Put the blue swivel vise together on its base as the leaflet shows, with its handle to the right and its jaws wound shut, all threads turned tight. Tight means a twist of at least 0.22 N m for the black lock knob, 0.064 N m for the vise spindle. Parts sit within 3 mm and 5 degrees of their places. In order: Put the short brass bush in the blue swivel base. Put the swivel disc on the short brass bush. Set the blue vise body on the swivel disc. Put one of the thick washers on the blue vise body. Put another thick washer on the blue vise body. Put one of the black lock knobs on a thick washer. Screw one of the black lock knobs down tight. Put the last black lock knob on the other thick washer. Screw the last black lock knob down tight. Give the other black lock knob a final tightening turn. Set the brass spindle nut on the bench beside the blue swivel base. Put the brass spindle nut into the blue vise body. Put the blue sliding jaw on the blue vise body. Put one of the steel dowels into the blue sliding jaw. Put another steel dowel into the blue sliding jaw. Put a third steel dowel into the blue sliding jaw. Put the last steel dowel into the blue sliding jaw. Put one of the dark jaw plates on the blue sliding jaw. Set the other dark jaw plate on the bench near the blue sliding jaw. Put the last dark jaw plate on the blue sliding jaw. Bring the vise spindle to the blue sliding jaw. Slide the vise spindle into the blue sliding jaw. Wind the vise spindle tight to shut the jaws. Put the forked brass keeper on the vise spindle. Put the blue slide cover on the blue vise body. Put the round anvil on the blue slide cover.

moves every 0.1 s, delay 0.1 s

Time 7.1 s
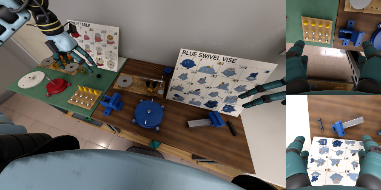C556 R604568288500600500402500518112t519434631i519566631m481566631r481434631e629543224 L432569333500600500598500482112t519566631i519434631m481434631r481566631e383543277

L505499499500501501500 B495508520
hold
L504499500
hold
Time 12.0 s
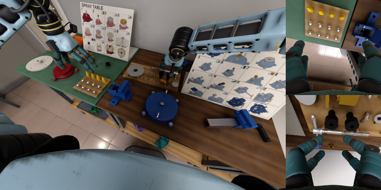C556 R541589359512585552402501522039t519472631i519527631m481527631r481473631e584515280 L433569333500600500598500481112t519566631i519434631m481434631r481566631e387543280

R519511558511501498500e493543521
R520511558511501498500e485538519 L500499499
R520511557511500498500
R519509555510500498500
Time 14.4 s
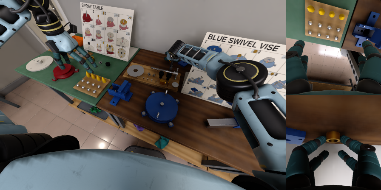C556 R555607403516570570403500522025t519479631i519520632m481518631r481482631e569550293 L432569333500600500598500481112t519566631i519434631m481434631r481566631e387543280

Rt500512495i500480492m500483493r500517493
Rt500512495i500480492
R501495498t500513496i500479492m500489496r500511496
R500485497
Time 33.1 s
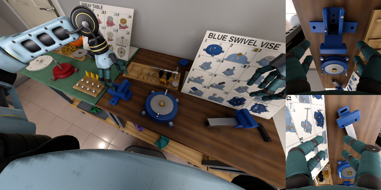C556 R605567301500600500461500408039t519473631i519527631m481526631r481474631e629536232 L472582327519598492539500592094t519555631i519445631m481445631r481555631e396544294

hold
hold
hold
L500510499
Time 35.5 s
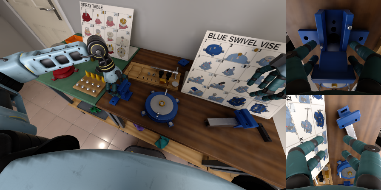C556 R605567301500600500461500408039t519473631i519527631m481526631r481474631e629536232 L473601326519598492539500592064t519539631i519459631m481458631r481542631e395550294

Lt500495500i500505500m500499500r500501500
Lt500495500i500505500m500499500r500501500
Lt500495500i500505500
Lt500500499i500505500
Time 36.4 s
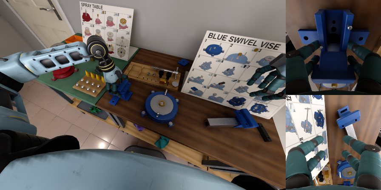C556 R605567301500600500461500408039t519473631i519527631m481526631r481474631e629536232 L473601326519598492539500592048t519533631i519468631m481462631r481539631e395550294

Li500541482r500460487
Lt500472491r500461488
hold
Lm500540487
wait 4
L500498499
hold
hold
L501488498
L505479497
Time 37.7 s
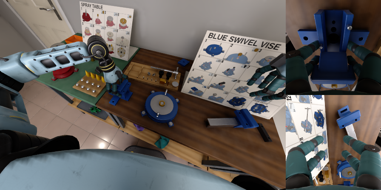C556 R605567301500600500461500408039t519473631i519527631m481526631r481474631e629536232 L473601326518598492539500592047t518532630i519468631m481463631r481537631e396550294

L518472492m500541487r500460487
L530471486
L538466482e525486521
R501500497 L540469482e526487521
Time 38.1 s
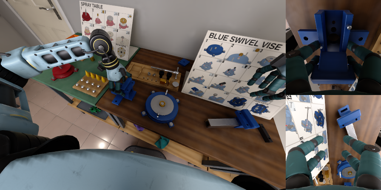C556 R605567301500600500461500408039t519473631i519527631m481526631r481474631e629536231 L480594323518598492539500592047t518532630i519468631m481463631r481537631e399548296

L540472483e530486521
L540477483e531489520
L540478483e534489519
L540479482e534489517
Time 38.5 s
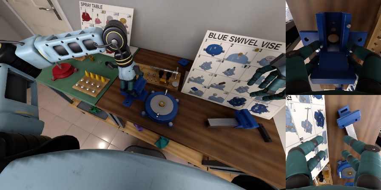C556 R605567301500600500461500408039t519473631i519527631m481526631r481474631e629536231 L495587317518598492539500592047t518532630i519468631m481463631r481537631e409544304

L540478482e536488515
L539478482e537488513
L539478482e537486510
L539478483e538486508
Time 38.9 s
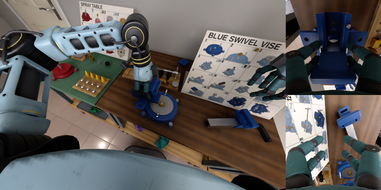C556 R605567301500600500461500408039t519473631i519527631m481526631r481474631e629536231 L510582311518598492539500592047t518532630i519468631m481463631r481537631e423540310

L539478483e539487506
L537479483e538489504
L529487486e530493502
L520495490e520497501
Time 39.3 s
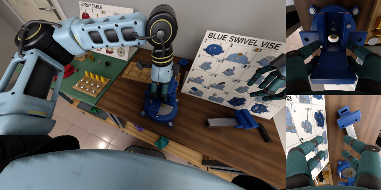C556 R605568301500600500461500408039t519473631i519527631m481526631r481474631e628536231 L523577306518598492539501592047t518532630i519468631m481463631r481537631e437536313

L509498495e509498500
Le503499500
Le499497499
hold
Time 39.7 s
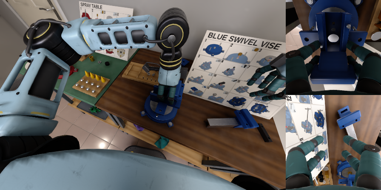C556 R605568301500600500461500408039t519473631i519527631m481526631r481474631e628536232 L528578304518598492539500592047t518532630i519468631m481463631r481537631e443535313

hold
hold
L498495499501500501500
L498497499502500503500
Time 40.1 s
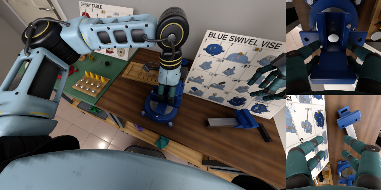C556 R605567301500600500461500408039t519473631i519527631m481526631r481474631e628536232 L528578304518598492539500592047t518532630i519468631m481463631r481537631e442535313

L498498499502500504500
L498498498502500504500
L498498498502500504500
L498498498502500504500
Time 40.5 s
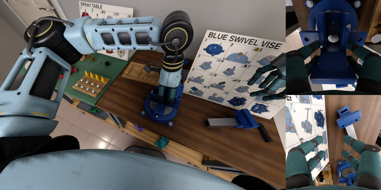C556 R605567301500600500461500408039t519473631i519527631m481526631r481474631e628536232 L528580304513599494539500592047t518532630i519468631m481463631r481537631e445534313

L498498499502500503500
L498497499
L498496499
L498496498
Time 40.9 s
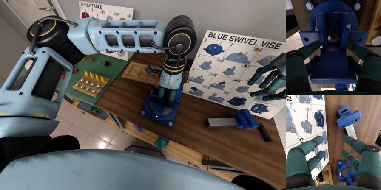C556 R605567301500600500461500408039t519473631i519527631m481526631r481474631e628536232 L528582304510599496539500592047t518532630i519468631m481463631r481537631e447534313

L498497498
L498498498
L498499498
L498499499
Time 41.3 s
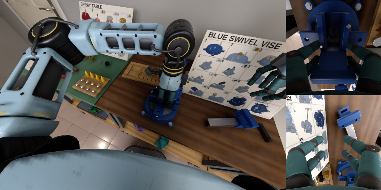C556 R605567301500600500461500408039t519473631i519527631m481526631r481474631e628536232 L528583304510599496539500592047t518532630i519468631m481463631r481537631e447534313

L498499499
L498499499
L498499498
L498499498
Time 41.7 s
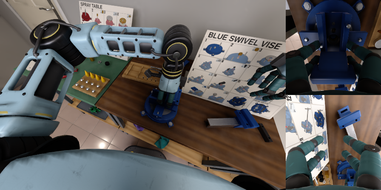C556 R605567301500600500461500408039t519473631i519527631m481526631r481474631e628536232 L528586304510599496539500592047t518532630i519468631m481463631r481537631e446536313

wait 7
L498493498
hold
hold
L498492499
hold
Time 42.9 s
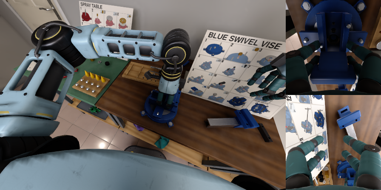C556 R605567301500600500461500408039t519473631i519527631m481526631r481474631e628536232 L528588304510599496539500592047t518532630i519468631m481463631r481537631e446536314

hold
L499494498
L499495498
L499496498500501500500
L498496498
L498497499
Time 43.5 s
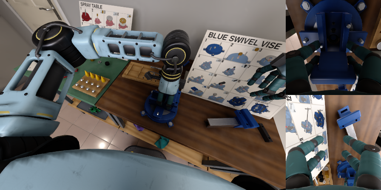C556 R605567301500600500461500408039t519473631i519527631m481526631r481474631e628536232 L528589304510599496539500592047t518532630i519468631m481463631r481537631e446537314

L498498499
L498498499
L498497498
L498497498
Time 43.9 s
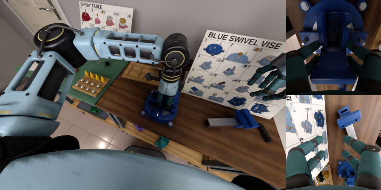C556 R605567301500600500461500408039t519473631i519527631m481526631r481474631e628536232 L528591304510599496540500592047t518532630i519468631m481463631r481537631e447538314

L498496498
hold
hold
L498492499
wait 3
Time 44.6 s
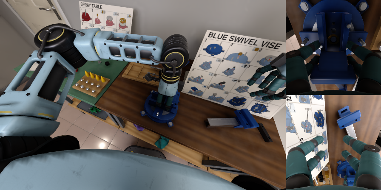C556 R605567301500600500461500408039t519473631i519527631m481526631r481474631e628536232 L528591304509599496540500592047t518532630i519468631m481463631r481537631e446538314

L499499498t500483496i500526493m500526495r500475495
Lt500497500i500505500m500504500r500496500
Lt500502500i500498500m500498500r500502500
Lt500503500i500496500m500496500r500503500
Lt500508500i500491500m500493500r500506500
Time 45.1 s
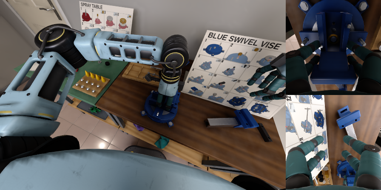C556 R605567301500600500461500408039t519473631i519527631m481526631r481474631e628536232 L528591304510599496540500592049t518533631i519467631m481462631r481539631e447538314

Lt500522500i500478500m500480500r500518500
Lt500519500i500482500r500520499
Lt500512500m500491500r500512500
Lr500501500
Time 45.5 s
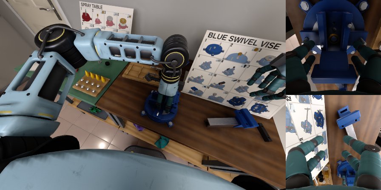C556 R605567301500600500461500408039t519473631i519527631m481526631r481474631e628536232 L528591304510599496540500592084t518551631i519451632m481447631r481553631e447538315

L499500500m500503500
L498497500r500496500
L497489500
L496476501
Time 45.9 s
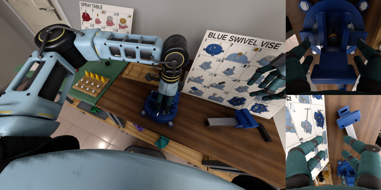C556 R605567301500600500461500408039t519473631i519527631m481526631r481474631e628536232 L528591304510599496540500592091t518554631i519447631m481446631r481555631e447538314

L494460504
L492455513501500498500t500490500i500509500m500509500r500490500
L489464531502501494500t500487500i500512500m500512500r500487500
L487482547502502490500t500488500i500512500m500512500r500487500
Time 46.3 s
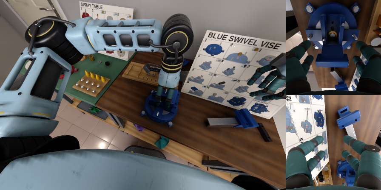C556 R605567301500600500461500408039t519473631i519527631m481526631r481474631e628536232 L527579307510599496540499592089t518552631i519448631m481447631r481552631e445533313

L486501557502502488500t500488500i500512500m500496500r500488500
L487514560503502488500t500488500i500512500m500493500r500488500
L487521560504502488500t500488500i500512500r500488500
L488522560504502488500t500488500i500512500r500488500
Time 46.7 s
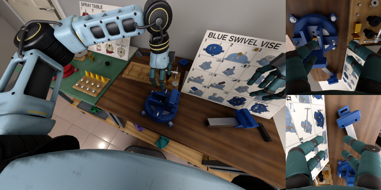C556 R605567301500600500461500408039t519473631i519527631m481526631r481474631e629536232 L523577325524597498541492591058t518536631i519462631m481452632r481537631e436537313

L488523560504501487500t500488500i500512500r500488500
L488522559504501487500t500488500i500512500r500488500
L488522557504501488500t500495500i500512500r500489500
L489521550504501490500t500495500i500506500r500495500
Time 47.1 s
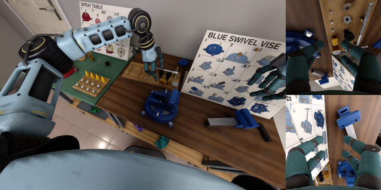C556 R605567301500600500461500408039t519473631i519527631m481526631r481474631e629536232 L519585347538592501542482589030t518521631i519476631m481449631r481524631e430546314

L492521535504501493500t500499500
L495518519503500496500t500493498i500508497m500511501r500492497
L498511507502500498500t500498500i500502500m500502500r500498500
Lm500511499
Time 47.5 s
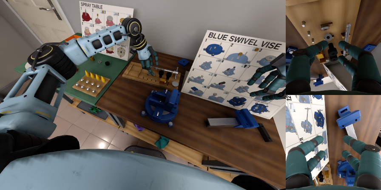C556 R605567301500600500461500408039t519473631i519527631m481526631r481474631e629536232 L516592362547588503541475588018t518517631i519483631m481450632r481517631e430552313

Lm500509499
Lm500510499
L499500499m500512500
Lm500512500
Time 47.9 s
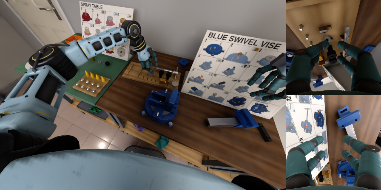C556 R605567301500600500461500408039t519473631i519527631m481526631r481474631e629536232 L516593363548588504541474588016t518516631i519484631m481460631r481516631e429553313

Lm500512500
Lm500512500
L500500500m500512500
Lt500494498i500509497m500508498r500491497
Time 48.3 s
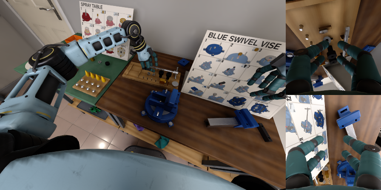C556 R605567301500600500461500408039t519473631i519527631m481526631r481474631e629536232 L516593363548588504541474588016t518516631i519484631m481474631r481516631e429553313

Lt500486494i500521490m500518493r500479490
Lt500501500i500499500m500504500r500501500
hold
Lr500512505
